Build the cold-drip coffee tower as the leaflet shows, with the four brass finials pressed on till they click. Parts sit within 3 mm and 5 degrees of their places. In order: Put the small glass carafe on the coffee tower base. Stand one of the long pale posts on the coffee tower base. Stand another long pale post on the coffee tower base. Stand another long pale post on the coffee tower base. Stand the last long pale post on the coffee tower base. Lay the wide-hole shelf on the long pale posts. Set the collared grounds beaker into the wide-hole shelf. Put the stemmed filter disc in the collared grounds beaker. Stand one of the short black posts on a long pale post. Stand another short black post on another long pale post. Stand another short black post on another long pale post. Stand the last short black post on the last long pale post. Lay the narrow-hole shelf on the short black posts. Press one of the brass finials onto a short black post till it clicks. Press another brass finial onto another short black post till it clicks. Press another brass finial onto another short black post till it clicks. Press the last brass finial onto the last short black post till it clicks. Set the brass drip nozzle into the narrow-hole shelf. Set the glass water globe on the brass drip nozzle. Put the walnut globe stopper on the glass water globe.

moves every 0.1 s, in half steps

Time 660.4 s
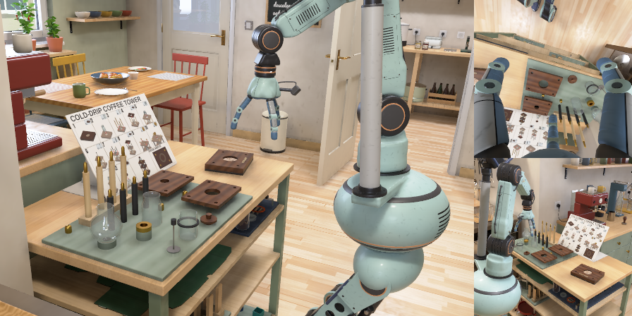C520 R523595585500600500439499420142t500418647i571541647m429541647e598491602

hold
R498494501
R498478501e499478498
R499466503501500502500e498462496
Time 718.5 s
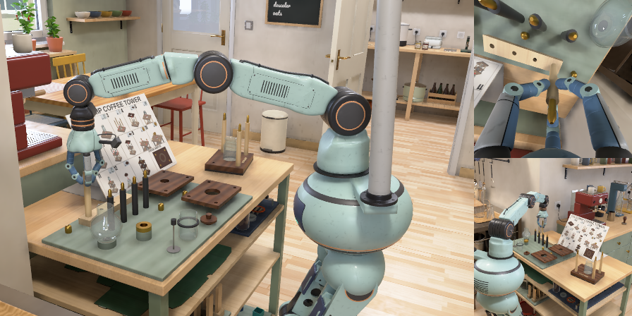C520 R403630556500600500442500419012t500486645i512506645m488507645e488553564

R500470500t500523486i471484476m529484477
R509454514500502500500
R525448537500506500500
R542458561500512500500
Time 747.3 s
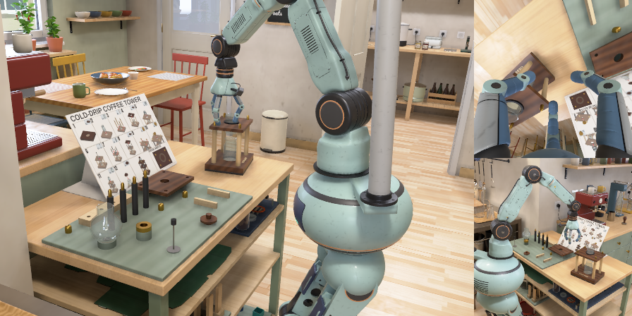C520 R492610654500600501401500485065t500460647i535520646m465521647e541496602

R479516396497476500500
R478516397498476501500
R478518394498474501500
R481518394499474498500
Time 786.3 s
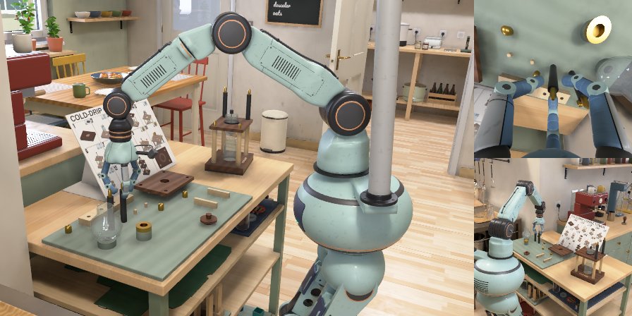C520 R426639560500600500442500419034t500475646i521512647m478513647e499528566

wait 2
R500500500
hold
Rt500505500i494497500m505497500
Rt500511500i489494500m510494500
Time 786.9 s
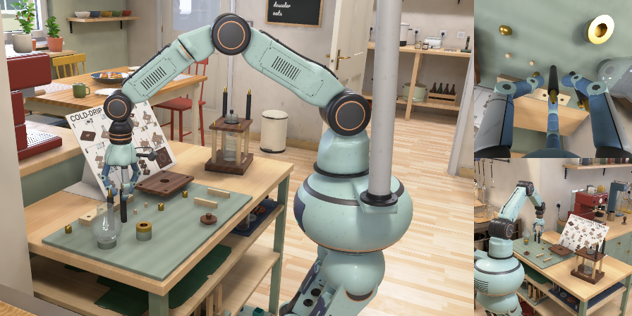C520 R426640560500600500442500419032t500476646i520512647m479512647e498528566

Rt500511501i489494500m510494500
Rt500504501i495497500m505497500
Rt500501500i498499499
Rt500508495i489493493m510494494
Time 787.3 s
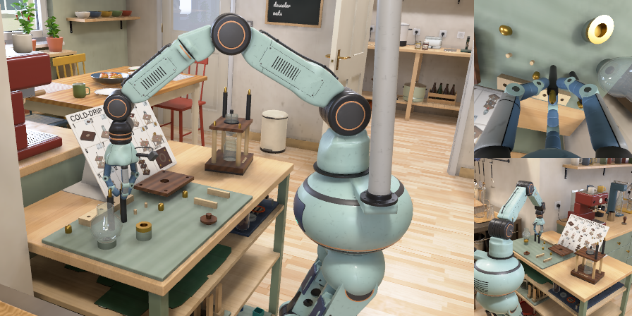C520 R426640560500600500442500419016t500484647i513508648m486508647e498528566

Rt500515491i481489487m519489488
Rt500518490i477486484m523487484
R500496500t500520488i474485480m527485480
R500480500t500523486i471483477m529484477
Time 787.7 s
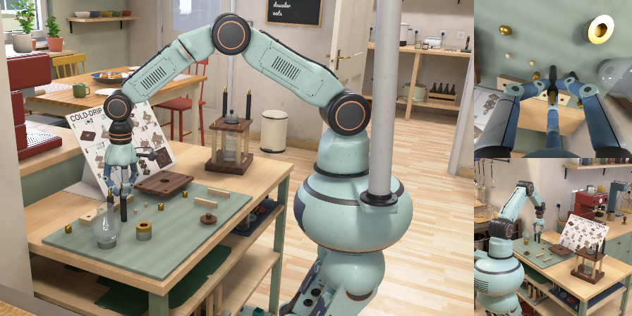C520 R426640560500600500442500419012t500486646i511506646m487507646e498528566

R503460503500502500500i470483477m530483477
R516446520500506500500t500523485i470483476m530483476
R533440543500510500500t500524485
R546446566500516500500m531483476
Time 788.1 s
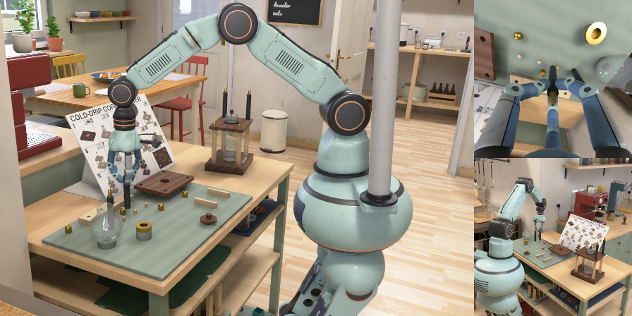C520 R430629564500600500438500421011t500487645i511507646m487507646e504520569

R555458579500520500500i469482475m531483475
R559466581500520497500
R559468581500520497500
R559468581502520499500
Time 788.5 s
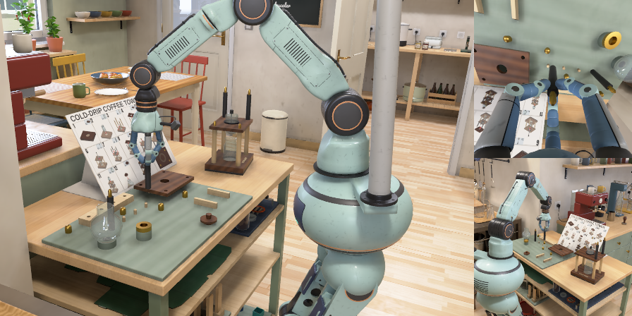C520 R442621582500600500427499432011t500487645i511507646m487507646e514509577

R559468581502520499500
R560466583502522499500
R560466583499522498500
R559468581499520498500
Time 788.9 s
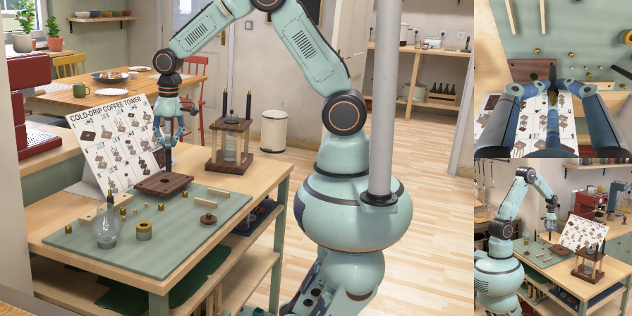C520 R455614600499600499417499444011t500487645i511507646m487507646e524501583

R559468581502520499500
R556468581502520499500
R557466582502520499500
R559468581502520499500
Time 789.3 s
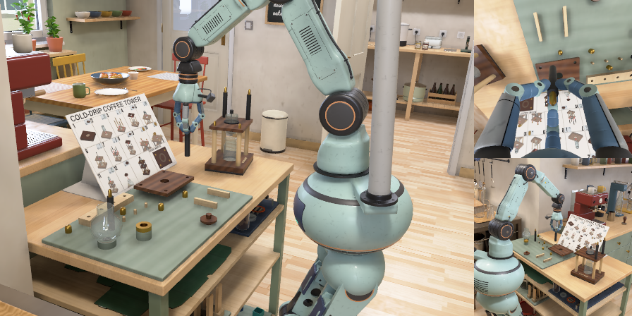C520 R467607618499600500410499457011t500487645i511507646m487507646e534496588

R559468581502520499500
R559468581500520497500
R557468580500520497500
R557468582502520499500
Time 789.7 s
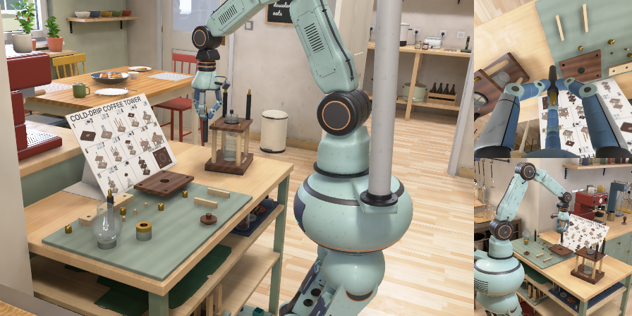C520 R480600636500600499404500472011t500487645i511507646m487507646e541493592

R557466582502520499500
R556466581502520499500
R559468581502522499500
R559470581502522499500
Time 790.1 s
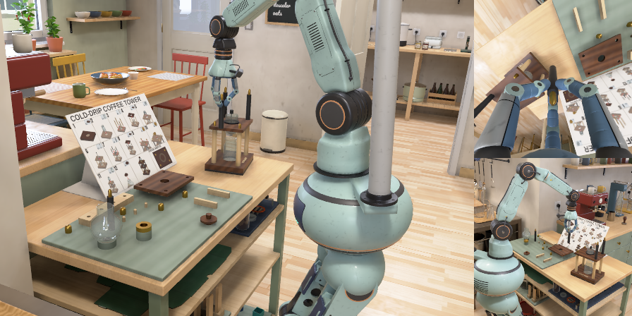C520 R493592654500600500401500487011t500487645i511507646m487507646e547492597

R557474582502520499500
R553480578502518499500
R547488567500516500500
R536504550500514500500
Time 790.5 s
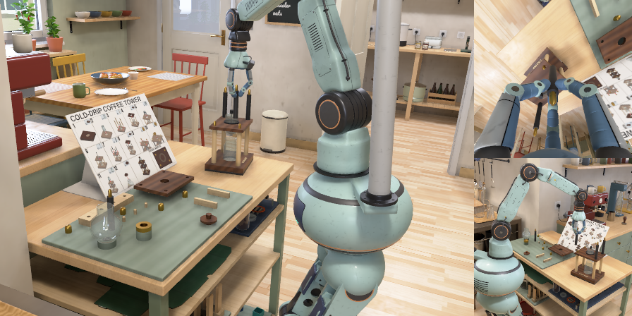C520 R505588671499600499400499501011t500487645i511507646m487507646e549493603

R525516534502510499500
R511518517
R504516505
R500510500
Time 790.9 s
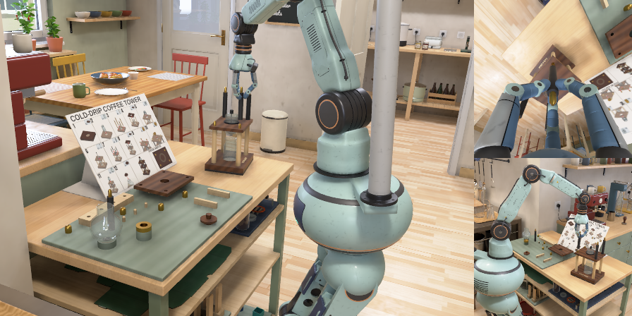C520 R508591676500600500400500505011t500487645i511507646m487507646e549495607

R499506498
hold
hold
hold
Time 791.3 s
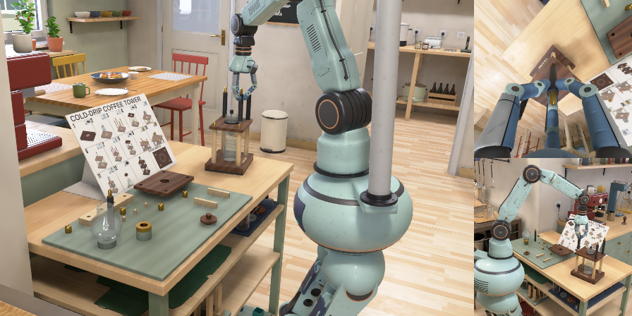C520 R508592675500600500400500505011t500487645i511507646m487507646e549495607

R499510498
R499518498
R499524498
R502524499i469483475m532483474
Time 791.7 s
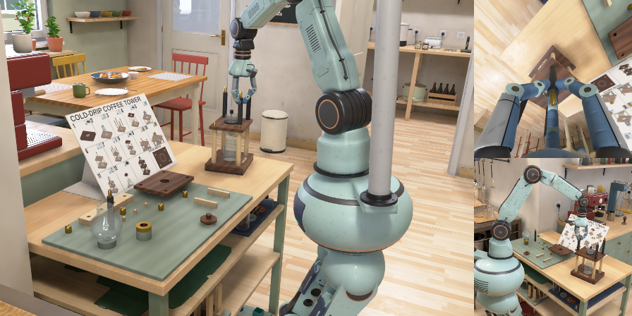C520 R508596675500600500400500505011t500487645i511507646m487507646e548495608

R502522499
R502518499
R502510499
hold
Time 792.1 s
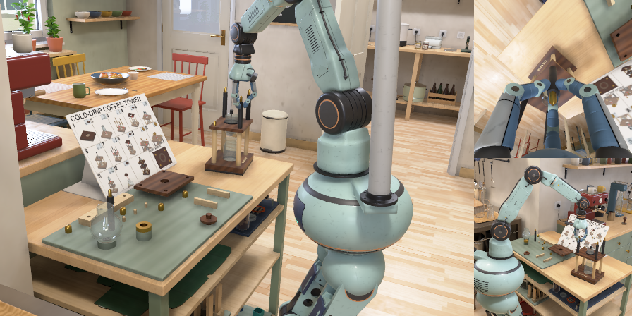C520 R508599675500600500400500505011t500487645i511507646m487507646e548496609

hold
Rt500513494i483490490m518491490
Rt500500499i499500500m501500500
R500502500t500498500i502501500m498501500
Rt500496500i503502500m497502500
Rt500491500i509505499m493504499
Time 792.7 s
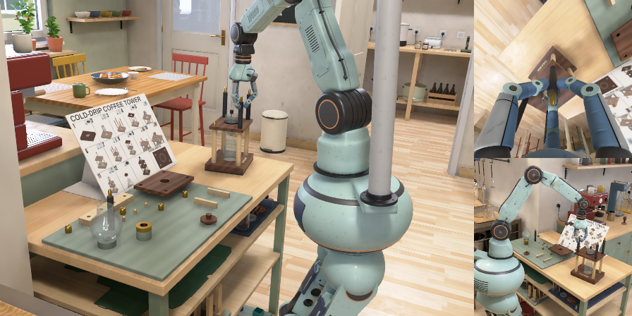C520 R508599675500600500400500505018t500483646i514508646m484509646e548496609

Rt500490501i510505500m492505500
Rt500494501i507504501m495503501
hold
R500488500
